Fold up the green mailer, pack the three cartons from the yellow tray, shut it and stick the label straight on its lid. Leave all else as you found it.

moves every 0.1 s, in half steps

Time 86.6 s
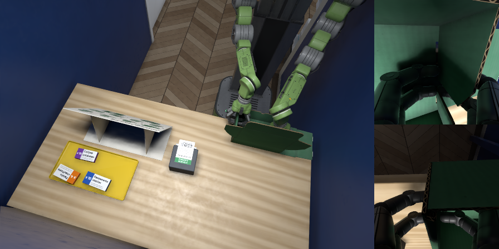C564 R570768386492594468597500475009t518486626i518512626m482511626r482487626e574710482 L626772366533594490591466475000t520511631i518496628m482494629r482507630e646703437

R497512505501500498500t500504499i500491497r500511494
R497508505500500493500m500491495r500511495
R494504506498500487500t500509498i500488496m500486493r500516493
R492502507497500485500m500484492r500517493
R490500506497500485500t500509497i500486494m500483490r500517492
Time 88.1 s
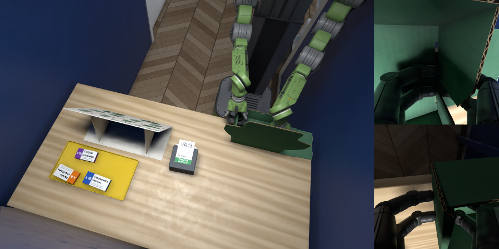C564 R569768386505593465596486476005t518490628i518511629m482513629r482491628e573711485 L626772366532594490591466475000t520511631i518496628m482494629r482507630e646703437

R499512502508502523500
R502514501507502520500
R501514503505502512500
R499514502502500504500i500477483m500477483r500523482
hold
hold
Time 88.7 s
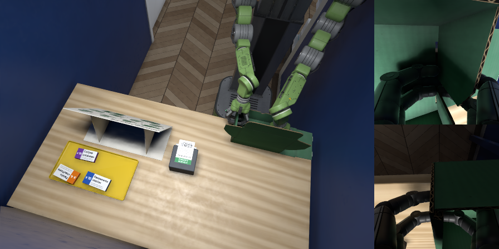C564 R569768386493594467597498475005t518490628i518511628m482512628r482490628e574710483 L626772366533594490591466475000t520511631i518496628m482494629r482507630e646703437

L511520509t499486491i500517488m500518487r500480487
L511516509t500496498i500505497m500505497r500494497
L509512508t500501500i500499500m500499500r500499500
L509510508t500502500i500499500m500499500r500501500
L508506507t500502500i500498500m500499500r500501500
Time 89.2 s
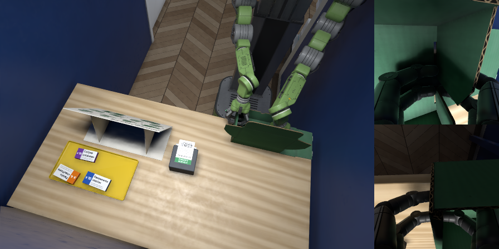C564 R569768386493594467597498475005t518490628i518511628m482512628r482490628e574710483 L627772367534593490590464476003t520513631i518494629m482492629r482509631e646703437

L506496506503500499500t500499499i500501500m500501500r500499499
Ri500477484m500477484 L495462504507500516500t500503499i500497500m500497500r500503499
L481422501510498534500t499509500i500487501m500488500r500512499
L473398498512498546500t499514500i500481502m500480500r500520499
L468402500515500550500t499514500i500481502r500517500
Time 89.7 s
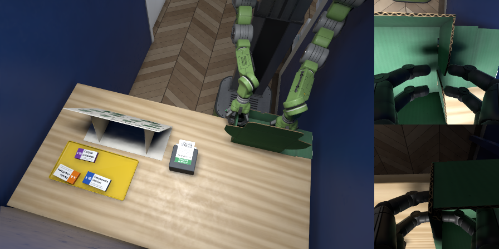C564 R569768386493594467597499475005t518490628i518511628m482512628r482490628e574710483 L623759367515599496596484475023t519522631i518483630m482481630r482520630e650699438

L438424503517506551500m500490501r500509501
L404446509517514554500t500503500
L384458513516520556500t500499500
Ri500478485m500477485r500523481 L379462513515520557500
L381464514515520557500
